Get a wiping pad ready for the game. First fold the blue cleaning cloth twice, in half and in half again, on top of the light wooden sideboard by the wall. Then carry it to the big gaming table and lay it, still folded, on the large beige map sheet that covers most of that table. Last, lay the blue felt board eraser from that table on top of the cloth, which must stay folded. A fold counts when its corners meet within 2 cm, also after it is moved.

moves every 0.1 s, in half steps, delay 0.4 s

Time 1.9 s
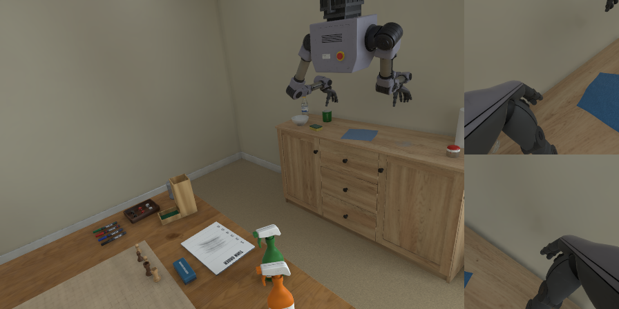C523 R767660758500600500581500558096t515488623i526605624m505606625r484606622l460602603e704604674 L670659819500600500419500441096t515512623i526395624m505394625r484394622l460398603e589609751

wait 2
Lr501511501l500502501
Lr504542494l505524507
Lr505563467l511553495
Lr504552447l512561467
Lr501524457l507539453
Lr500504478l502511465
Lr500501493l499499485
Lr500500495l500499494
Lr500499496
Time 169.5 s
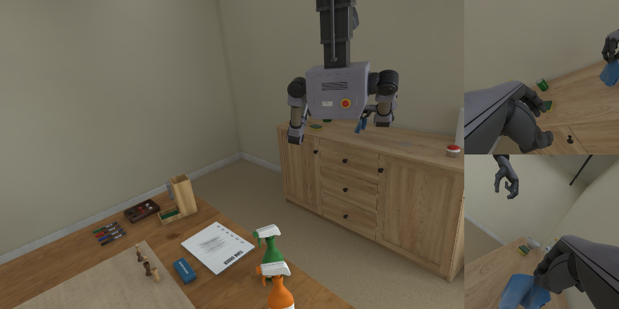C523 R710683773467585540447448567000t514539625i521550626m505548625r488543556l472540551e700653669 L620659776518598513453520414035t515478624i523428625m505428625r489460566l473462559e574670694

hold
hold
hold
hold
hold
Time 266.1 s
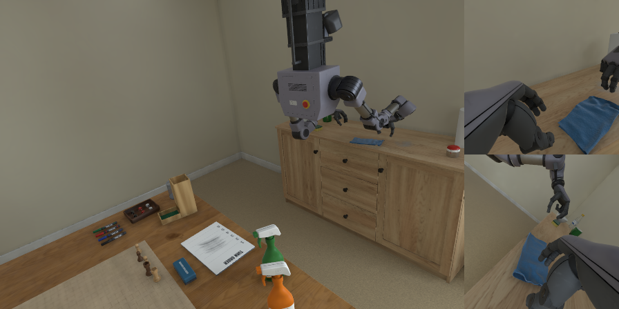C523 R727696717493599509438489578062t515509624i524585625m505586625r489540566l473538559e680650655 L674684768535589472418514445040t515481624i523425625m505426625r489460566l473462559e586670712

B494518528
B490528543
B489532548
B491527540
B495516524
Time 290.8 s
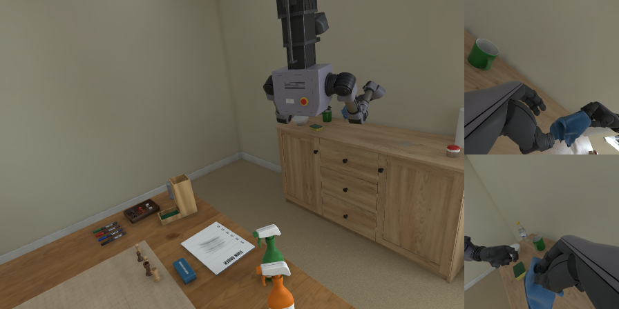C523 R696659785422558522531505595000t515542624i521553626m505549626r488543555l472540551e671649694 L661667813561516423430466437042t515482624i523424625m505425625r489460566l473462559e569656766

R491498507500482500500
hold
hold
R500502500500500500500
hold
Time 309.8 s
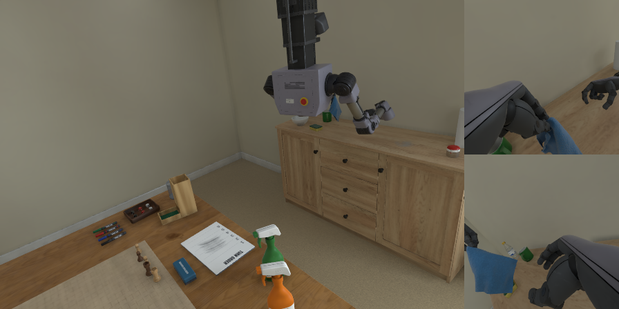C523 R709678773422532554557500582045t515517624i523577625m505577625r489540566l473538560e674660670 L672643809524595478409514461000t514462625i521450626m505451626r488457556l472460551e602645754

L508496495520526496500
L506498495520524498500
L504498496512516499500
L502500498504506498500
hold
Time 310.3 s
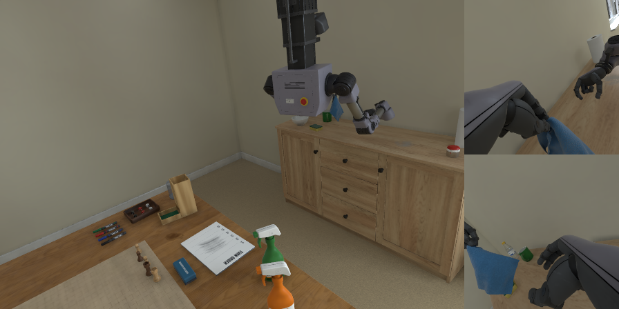C523 R709678773422532554557500582045t515517624i523577625m505577625r489540566l473538560e674660670 L674643808524597493403523489000t514462625i521450626m505451626r488457556l472460551e603644754

hold
hold
hold
hold
hold
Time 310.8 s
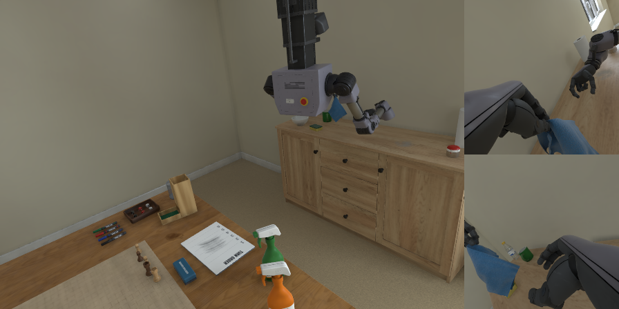C523 R709678773422532554557500582045t515517624i523577625m505577625r489540566l473538560e674660670 L675642808525597499403525503000t514462625i521450626m505451626r488457556l472460551e604644754

hold
hold
hold
hold
hold
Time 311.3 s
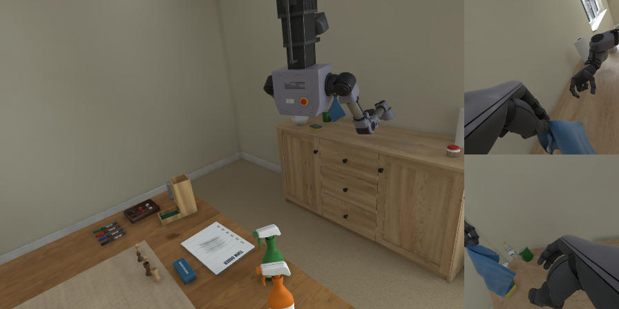C523 R709678773422532554557500582045t515517624i523577625m505577625r489540566l473538560e674660670 L675642808525597499403525502000t514462625i521450626m505451626r488457556l472460551e604644754

hold
hold
hold
hold
hold
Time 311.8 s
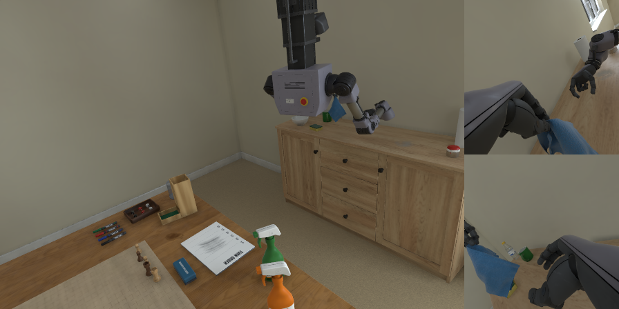C523 R709678773422532554557500582045t515517624i523577625m505577625r489540566l473538560e674660670 L675642808525597499403525502000t514462625i521450626m505451626r488457556l472460551e604644754

hold
hold
hold
hold
hold
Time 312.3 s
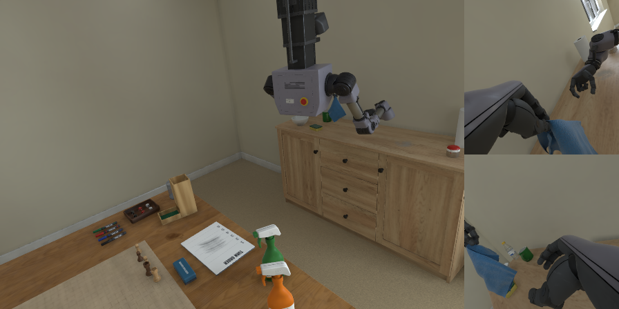C523 R709678773422532554557500582045t515517624i523577625m505577625r489540566l473538560e674660670 L675642808525597499403525502000t514462625i521450626m505451626r488457556l472460551e604644754

hold
hold
hold
hold
hold
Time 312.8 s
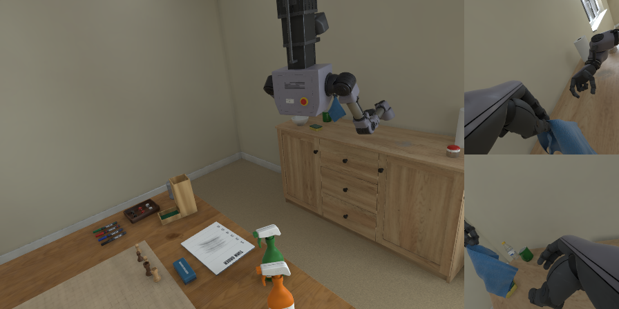C523 R709678773422532554557500582045t515517624i523577625m505577625r489540566l473538560e674660670 L675642808525597499403525502000t514462625i521450626m505451626r488457556l472460551e604644754

hold
hold
hold
hold
hold
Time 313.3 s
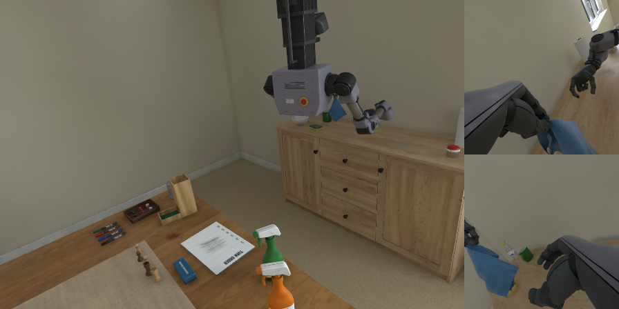C523 R709678773422532554557500582045t515517624i523577625m505577625r489540566l473538560e674660670 L675642808525597499403525502000t514462625i521450626m505451626r488457556l472460551e604644754

hold
hold
R488502521501496512500
R476504542504492524500t500501500
R471502554506492529500i500499500 L500498502
R471502554504492528500m500499500
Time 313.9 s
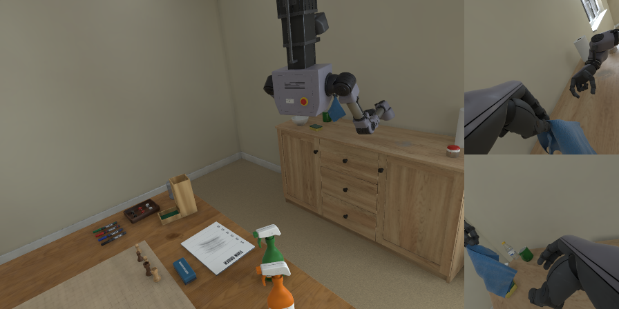C523 R709678773422532554557500582045t515517624i523577625m505577625r489540566l473538560e674660670 L675642808525597499403525502000t514462625i521450626m505451626r488457556l472460551e604644754

R468502552504492530500t500504500i500498500m500498500r500500499l500500499
R468502550504492530500t500501500m500499500r500501500l500499500
R468502542502494522500t500503500i500498500m500499500l500500499
R471500532501498514500t500500501m500499500l500500501
R470502522t500504500i500498500m500498500r500500499l500501500
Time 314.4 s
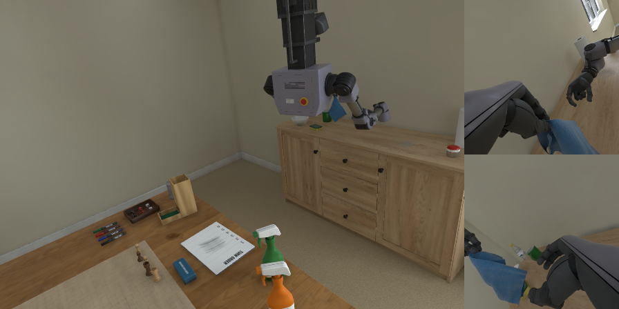C523 R703678783414514550551508586044t515518624i523576625m505576625r489540566l473538560e676655681 L675642808525597499403525502000t514462625i521450626m505451626r488457556l472460551e604644754

R470502518500500502500t500501500i500499500m500499500r500499500l500500501
R471500516m500499500
R473498514i500499500m500499500
R471500512
R471500512
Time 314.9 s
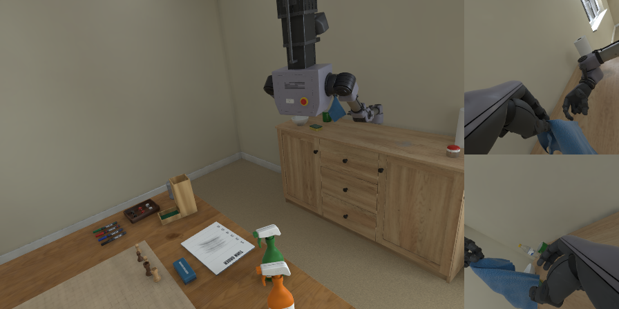C523 R695677793411497546545515588039t515520625i523574625m505574625r489541566l473538559e676649691 L675642808525597499403525502000t514462625i521450626m505451626r488457556l472460551e604644754

hold
R494498501
hold
hold
hold
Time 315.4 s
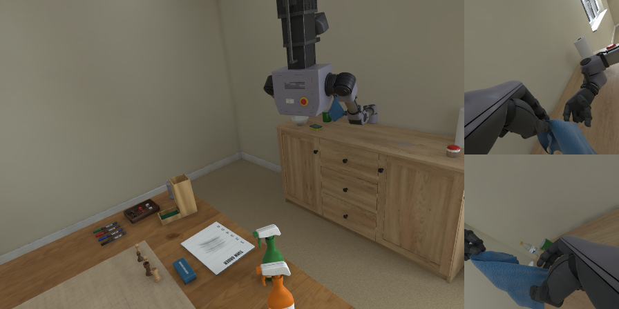C523 R687677796411497546545515588037t515521624i523572625m505573625r489540566l473537560e670652692 L675642808525597499403525502000t514462625i521450626m505451626r488457556l472460551e604644754

hold
hold
hold
hold
hold
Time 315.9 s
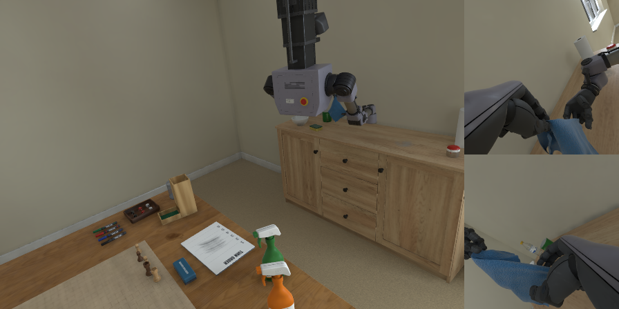C523 R686677797411497546545515588036t515521624i523572625m505573625r489540566l473537560e669652691 L675642808525597499403525502000t514462625i521450626m505451626r488457556l472460551e604644754

hold
hold
hold
hold
hold
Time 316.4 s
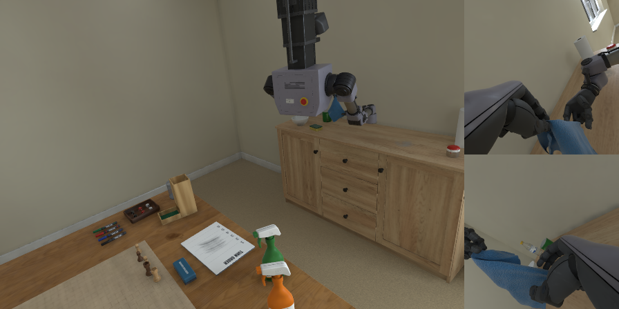C523 R686677797411497546545515588036t515521624i523572625m505573625r489540566l473537560e669652691 L675642808525597499403525502000t514462625i521450626m505451626r488457556l472460551e604644754

Rt500503500i500497500m500497500
Rt500505500i500495500m500496500
Rm500496500
Rt500504500i500495500m500496500
Rt500504500i500495500m500496500
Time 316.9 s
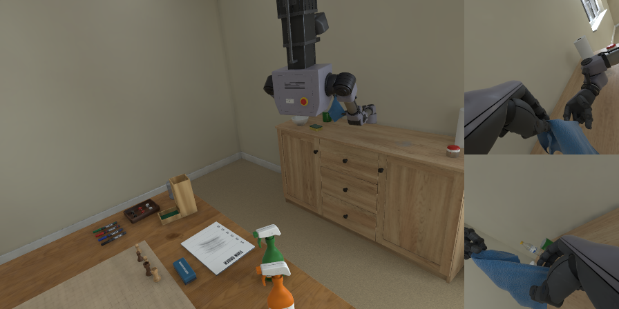C523 R686677797411497546545515588036t515521624i523572625m505573625r489540566l473537560e669652691 L675642808525597499403525502000t514462625i521450626m505451626r488457556l472460551e604644754

Rt500504500i500495500m500496500
Rt500504500i500495500m500496500
Rt500504500i500495500m500496500
Rt500504500i500495500m500496500
Rt500504500i500495500m500495500
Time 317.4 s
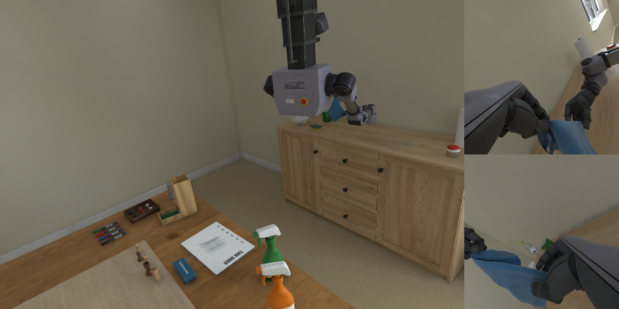C523 R686677797411497546545515588023t515528624i522565625m505566625r489540566l473537560e669652691 L675642808525597499403525502000t514462625i521450626m505451626r488457556l472460551e604644754

Rt500504500i500495500m500495500
Rt500504500i499495500m500495500
Rt500505500i499494500m500495500
Rt500505500i499494500m500495500
Rt500505500i499494499m500495500
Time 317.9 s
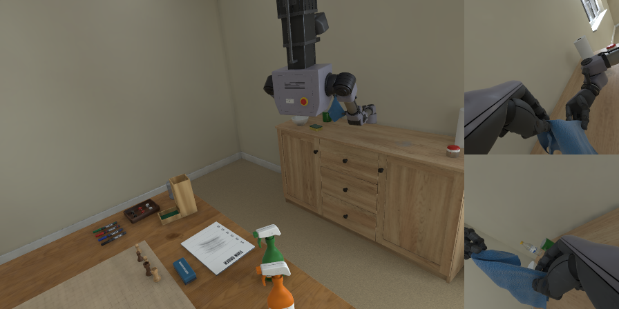C523 R686677797411497546545515588010t515534624i521557625m505560625r489540566l473537560e669652691 L675642808525597499403525502000t514462625i521450626m505451626r488457556l472460551e604644754

Rt500506500m500495500
Rt500505500m500495500
Rt500505499i500497499
Rt502517494i499490496m500494496r500500499l500500499
Rt503530488i499483493m500488493r500500497l500500497
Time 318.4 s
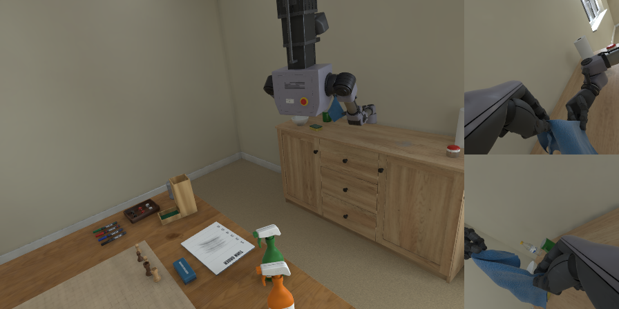C523 R686677797411497546545515588000t515537625i521552626m505553626r489540566l473537560e669652691 L675642808525597499403525502000t514462625i521450626m505451626r488457556l472460551e604644754

Rt505539481i498479490m500484489
Rm500484490r500500497
Rr500500497l500500498
Rr500500497l500500498
Rr500500497l500500498
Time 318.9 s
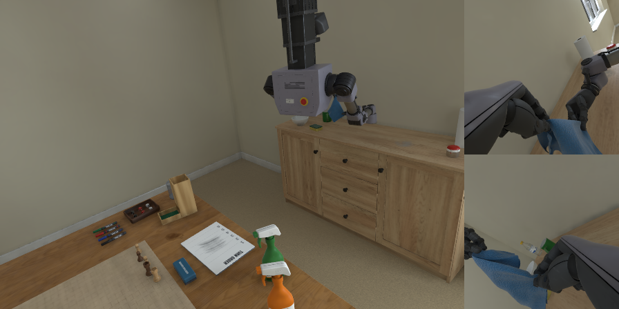C523 R686677797411497546545515588000t514538626i521551626m505550626r489540564l473538558e669652691 L675642808525597499403525502000t514462625i521450626m505451626r488457556l472460551e604644754

Rr500501497l500500498
Rl500501498
Rr500501498l500501498
Rr500501498l500501498
Rl500501498
